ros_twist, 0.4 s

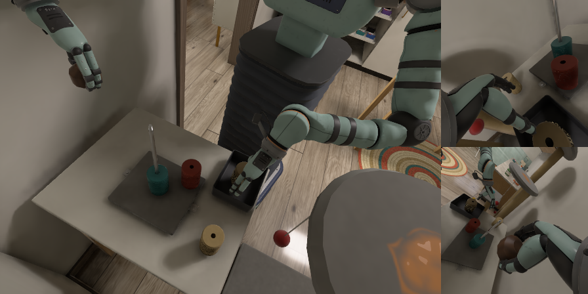R 615 -174 379, 0 0 -100, 9 100 0, 45, tips 13 10 105, 18 68 105, 3 67 105. L 444 133 138, 3 -20 -98, -99 -15 0, 78, tips 13 6 104, 18 -84 105, 3 -85 105. Base. Camera 766 217 672, -54 -28 -79, -62 77 15

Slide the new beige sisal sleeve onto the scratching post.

right_twist: {linear: {x: 0.001, y: 0.000, z: -0.001}, angular: {x: 0.00, y: 0.00, z: 0.00}}
right_gripper: {position: 0.029}
right_thumb: {thumb_x: 0.003, thumb_y: 0.000, thumb_z: 0.000}
right_index: {index_x: 0.000, index_y: 0.000, index_z: 0.000}
right_middle: {middle_x: 0.000, middle_y: 0.000, middle_z: 0.000}
left_twist: {linear: {x: 0.207, y: 0.046, z: -0.013}, angular: {x: 0.34, y: 0.10, z: 0.50}}
left_gripper: {position: 0.078}
left_thumb: {thumb_x: 0.000, thumb_y: 0.000, thumb_z: 0.000}
left_index: {index_x: 0.000, index_y: 0.000, index_z: 0.000}
left_middle: {middle_x: 0.000, middle_y: 0.000, middle_z: 0.000}
cmd_vel: {linear: {x: 0.000, y: 0.000}, angular: {z: 0.000}}
